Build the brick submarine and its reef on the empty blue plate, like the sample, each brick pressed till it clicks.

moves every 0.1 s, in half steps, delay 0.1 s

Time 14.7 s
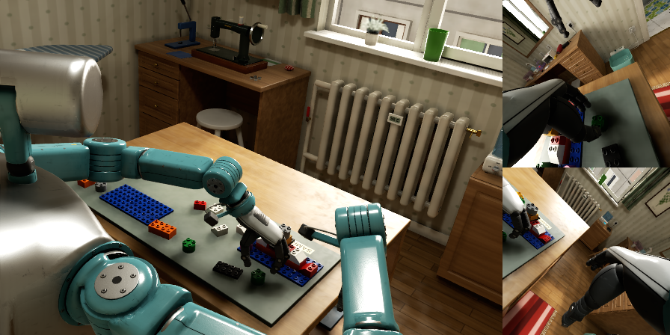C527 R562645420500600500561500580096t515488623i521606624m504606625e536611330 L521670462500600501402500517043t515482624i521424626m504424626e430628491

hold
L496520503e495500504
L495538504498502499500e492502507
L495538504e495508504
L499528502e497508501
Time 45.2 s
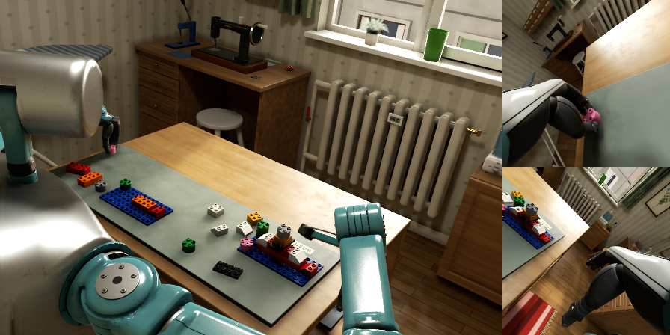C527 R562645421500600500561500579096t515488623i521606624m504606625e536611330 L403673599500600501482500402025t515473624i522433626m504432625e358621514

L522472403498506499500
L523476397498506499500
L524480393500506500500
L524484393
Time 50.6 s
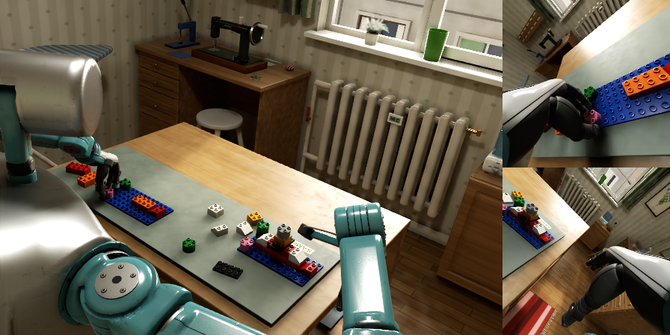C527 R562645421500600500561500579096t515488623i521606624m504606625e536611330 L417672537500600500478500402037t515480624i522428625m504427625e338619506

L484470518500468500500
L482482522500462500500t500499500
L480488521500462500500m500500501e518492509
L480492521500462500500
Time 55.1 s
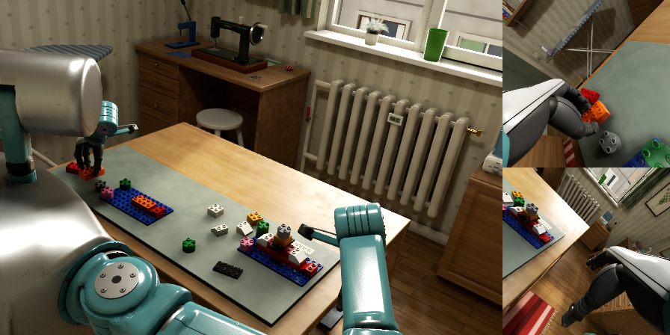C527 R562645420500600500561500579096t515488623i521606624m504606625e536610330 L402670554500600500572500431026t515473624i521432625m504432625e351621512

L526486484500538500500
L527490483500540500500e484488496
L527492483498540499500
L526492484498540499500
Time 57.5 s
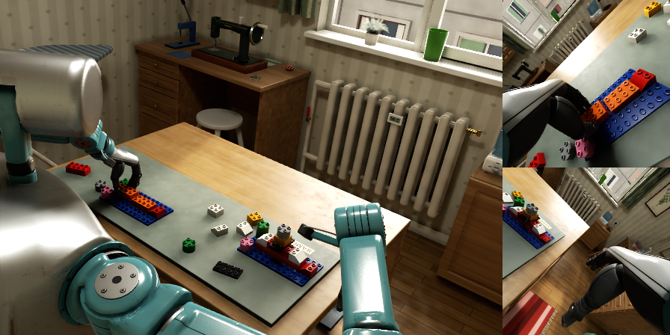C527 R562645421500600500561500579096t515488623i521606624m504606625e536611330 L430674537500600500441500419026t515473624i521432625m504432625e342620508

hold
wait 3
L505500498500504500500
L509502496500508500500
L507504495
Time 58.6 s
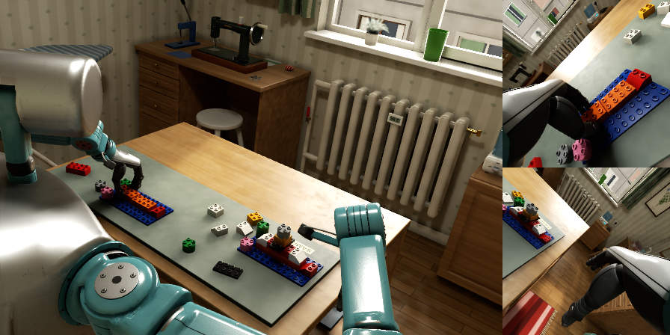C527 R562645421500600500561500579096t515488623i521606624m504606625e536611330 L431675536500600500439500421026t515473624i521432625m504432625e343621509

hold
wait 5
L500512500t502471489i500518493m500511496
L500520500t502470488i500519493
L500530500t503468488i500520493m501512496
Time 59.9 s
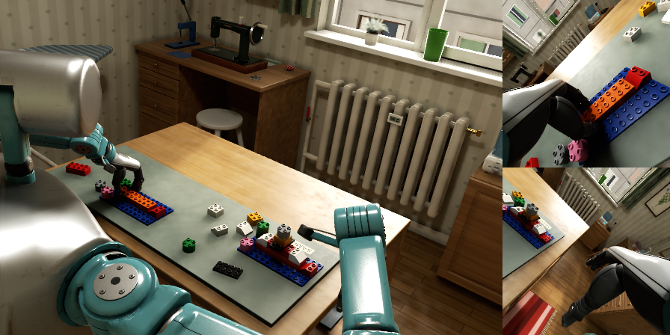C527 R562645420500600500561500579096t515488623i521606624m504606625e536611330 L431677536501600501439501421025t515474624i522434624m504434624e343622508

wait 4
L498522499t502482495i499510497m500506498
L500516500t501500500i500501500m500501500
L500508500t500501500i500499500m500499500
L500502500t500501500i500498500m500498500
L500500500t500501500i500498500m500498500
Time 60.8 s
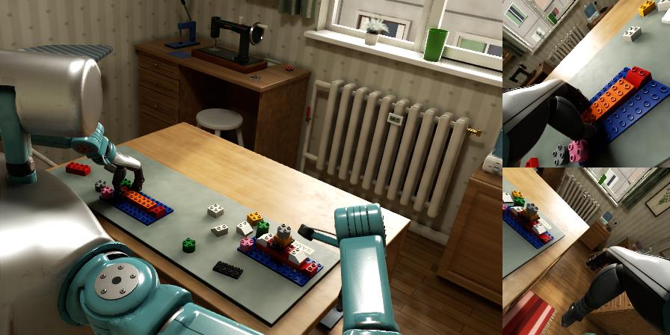C527 R562645420500600500561500579096t515488623i521606624m504606625e536611330 L431677536500600500439500421028t515476624i522432624m504433625e343622509

L500494500t500502500i500497500m500497500
L495474504t500508500i500492500m500493500
L485454510501498498500t500507500i499492500
L460452529501490498500t500504501i499496501m500495501
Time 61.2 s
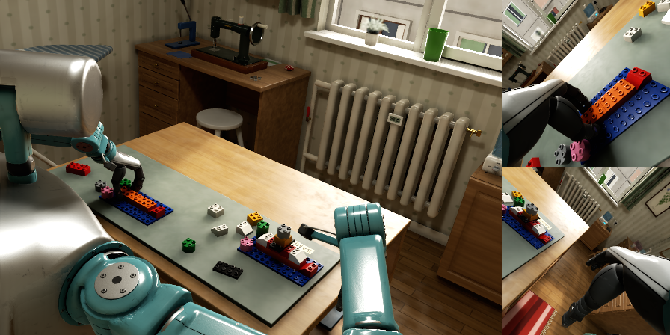C527 R562645421500600500561500579096t515488623i521606624m504606625e536611330 L430674537500600500439500421039t515481624i522427624m504427625e342620508

L436460548500482500500t500501500
L419472559500478500500
L416480562500478500500
L415488564500478500500
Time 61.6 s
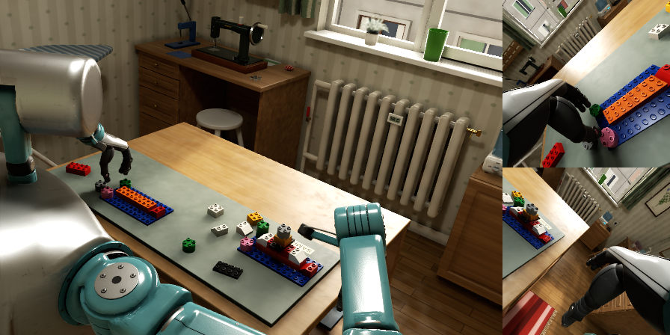C527 R562645421500600500561500579096t515488623i521606624m504606625e536611330 L419666545500600500447500415044t515483624i521424625m504424625e335618505

L416494562500478500500i500499500
L420498558500478500500
L427502554500480500500
L436506548502482501500
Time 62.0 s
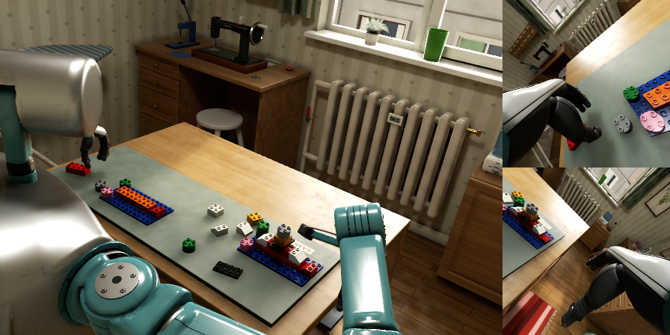C527 R562645421500600500561500579096t515488623i521606624m504606625e536611330 L402665558501600500462500408044t515483624i521424625m504424625e328616500

L445510541502486501500
L456514533499488502500
L464516526500490500500
L477518517
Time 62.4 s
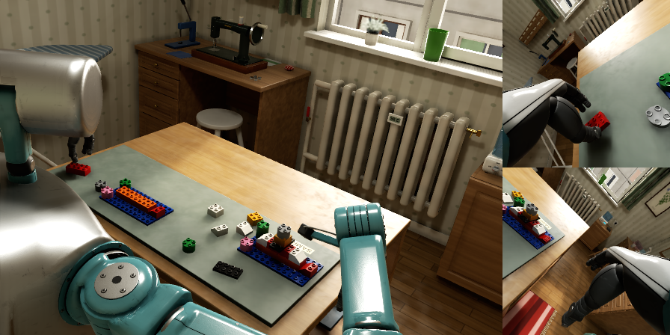C527 R562645420500600500561500579096t515488623i521606624m504606625e536611330 L390667567500600500472500404044t515483624i521424625m504424625e325616498

L485520510502496501500
L493514505
hold
hold
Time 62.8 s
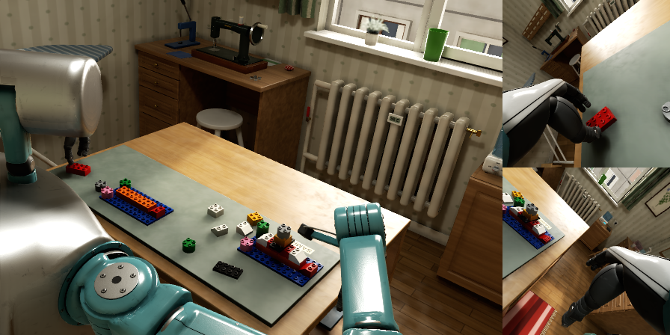C527 R562645421500600500561500579096t515488623i521606624m504606625e536611330 L386670570500600500475500403044t515483624i521424625m504424625e325616497

hold
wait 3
L503522499498500499500
L503542499
L501544498
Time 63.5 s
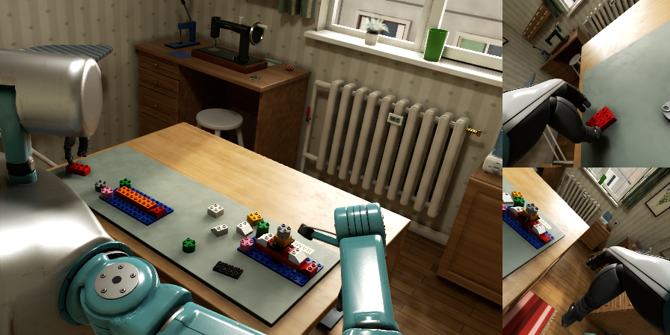C527 R562645420500600500561500579096t515488623i521606624m504606625e536611330 L387673569501600500475500403044t515483624i521424625m504424625e325617498

L500528500500498500500
L500514500
hold
hold
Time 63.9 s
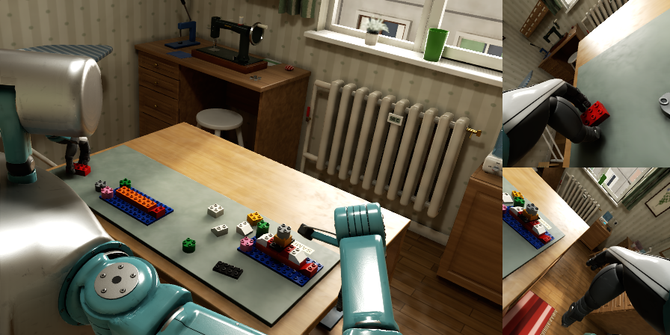C527 R562645421500600500561500579096t515488623i521606624m504606625e536611330 L386678569500600500476500403044t515483624i521424625m504424625e326618498

hold
Lt500495500i500506500m500506500
Lt500489500i500511500m500512500
Lt500488500i500512500m500512500
Lt500490500i500506500m500506500
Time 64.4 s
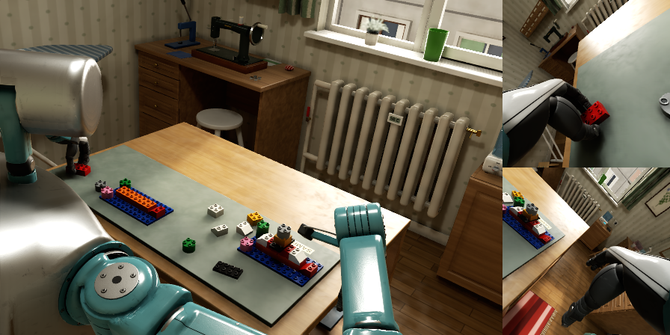C527 R562645421500600500561500579096t515488623i521606624m504606625e536611330 L387678569500600500476500403028t515476624i521432626m504433626e326618498

Lt500498499i500503499m500502499
Lt501488496i499508497m500505497
Lt502478493i499515495m500508496
Lt503474492i499516495m500509497
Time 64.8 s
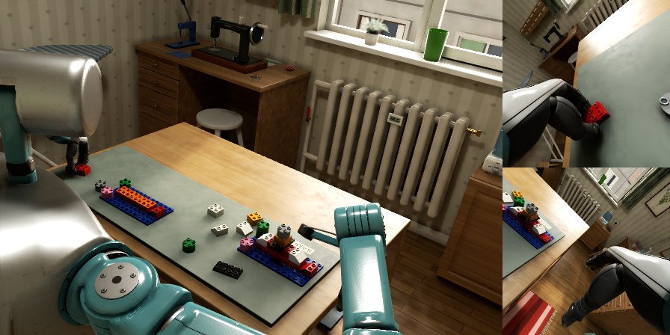C527 R562645421500600500561500579096t515488623i521606624m504606625e536611330 L386678569500600500476500403026t515475624i521434625m504434625e326618498

L507488495500502500500
L519470485500504500500t502475492
L541458469500508500500i500516495
L566460451500514500500m501509497
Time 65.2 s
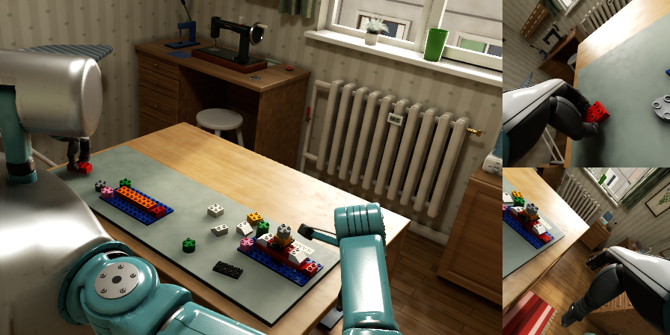C527 R562645421500600500561500579096t515488623i521606624m504606625e536611330 L389674567501600500474500403026t515475624i521434625m504434625e326617498

L584470438500518500500
L592476433500520500500
L593482431499520502500
L592486433499520502500
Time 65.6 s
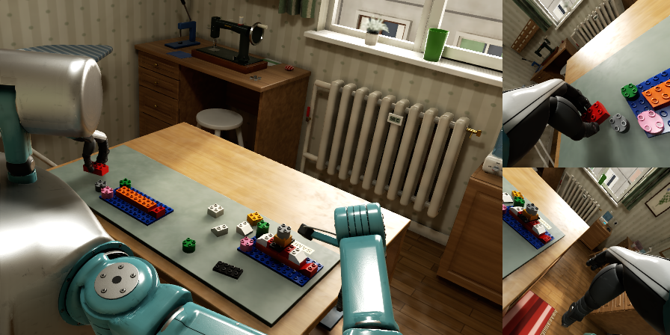C527 R562645421500600500561500579096t515488623i521606624m504606625e536611330 L409667553500600500460500408026t515475624i522434625m505434626e331618502

L589492434500520500500
L585494436500518500500e544504528
L577496443500516500500
L567500449500516500500
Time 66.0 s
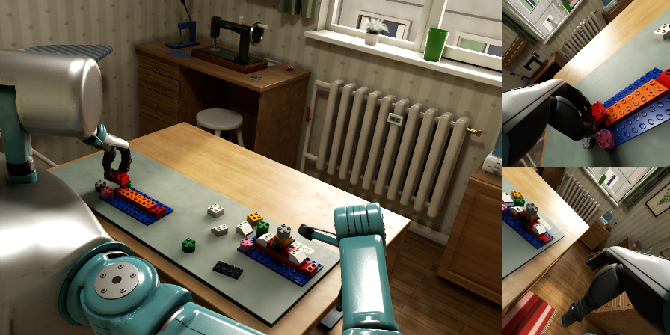C527 R562645421500600500561500579096t515488623i521606624m504606625e536611330 L426666540499600500449500414026t515475624i522434625m505434626e341620508

L556506457498514499500
L548508464498510499500
L536512474500508500500
L522518484
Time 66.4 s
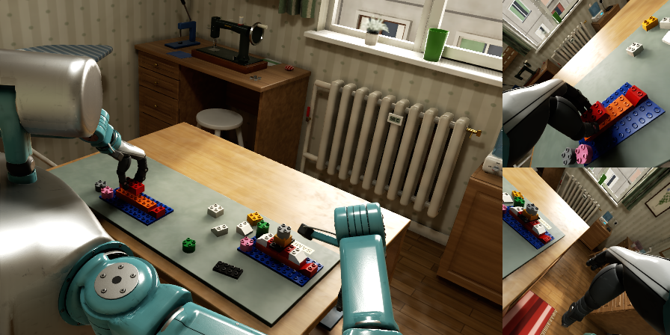C527 R562645421500600500561500579096t515488623i521606624m504606625e536611330 L437668532500600500442500419026t515475624i522434625m505434626e349622511

L508516493
hold
hold
hold
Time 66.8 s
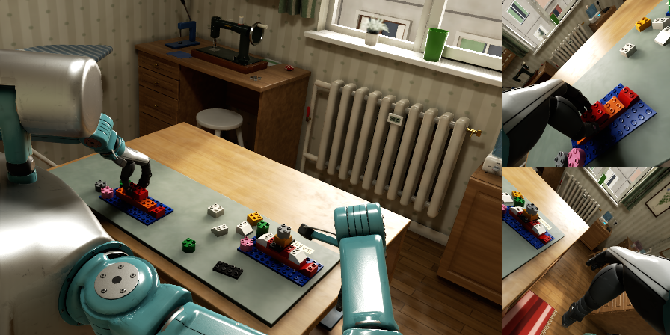C527 R562645421500600500561500579096t515488623i521606624m504606625e536611330 L438670531500600500441500419026t515475624i522434625m505434626e350623511

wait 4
L501504503500502500500
L500506504500504500500
L500508504
L501508503
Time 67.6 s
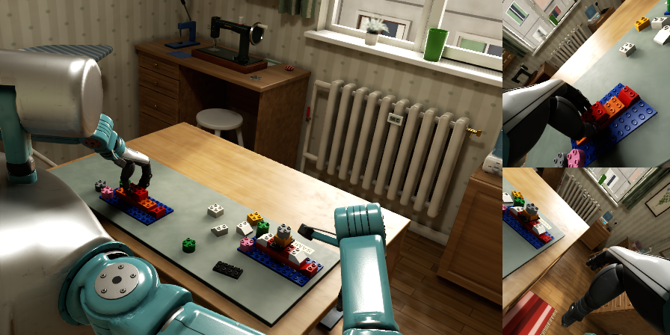C527 R562645421500600500561500579096t515488623i521606624m504606625e536611330 L438670532500600500440500420026t515475624i522434625m505434626e349623511

L500506500
hold
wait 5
L501504498500502500500t503470489i499520493m500512495
L501506498t503469488
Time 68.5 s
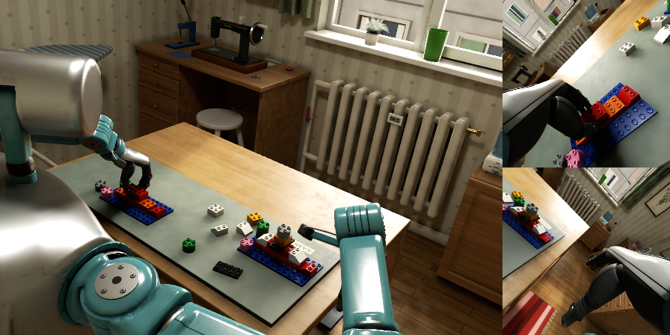C527 R562645420500600500561500579096t515488623i521606624m504606625e536611330 L438671532500600500440500420025t515475624i522434625m505434626e349624511

L501506498t503468488
L501508498i498521493
L501516498
L501524498
L499532497
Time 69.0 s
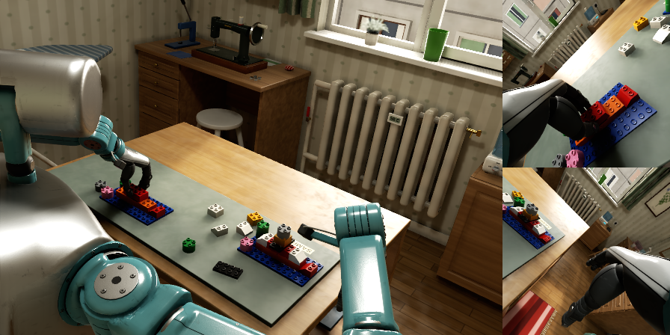C527 R562645420500600500561500579096t515488623i521606624m504606625e536611330 L438671532500600501439501420025t515474624i521434625m504434625e349624511

L498540499497500501500
L498538499
hold
hold
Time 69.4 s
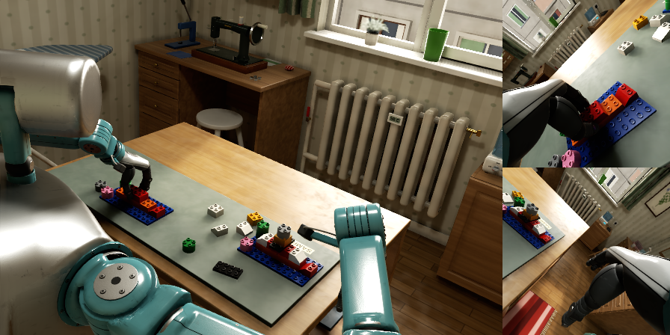C527 R562645420500600500561500579096t515488623i521606624m504606625e536611330 L438673532501600501439502420025t514475624i520435625m504435624e349625510

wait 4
L498520499t502483496i500510497m500506499
L500514500t499500500i500501500m500501500
L500510500t500501500i500499500m500499500
L500502500t500501500i500498500m500498500
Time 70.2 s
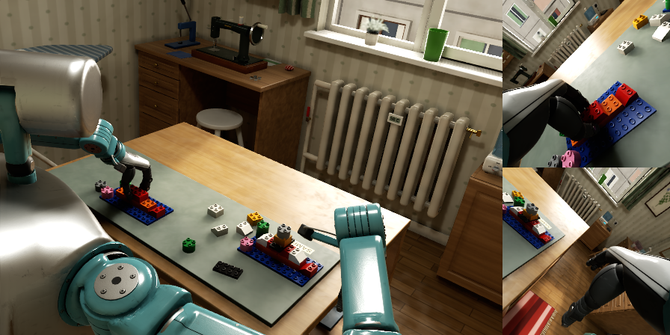C527 R562645420500600500561500579096t515488623i521606624m504606625e536611330 L438674532500600500439500420028t514477624i520434625m504434625e349625511

L500494500t500501500i500498500m500498500
L502490501t500502500i500498500m500497500
L506472501t501504500i500495500m500495500
L517452498500502500500t501502500
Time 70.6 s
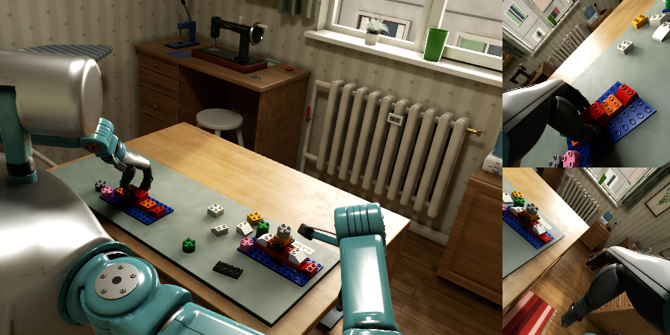C527 R562645420500600500561500579096t515488623i521606624m504606625e536611330 L438673532500600500439500420032t514479624i520432625m504431625e349625511

L548448494500508500500m500497500e545480517
L582460491500512500500t500499500i501498500e577484522
L603476489500514500500m500499500
L609486485500514500500
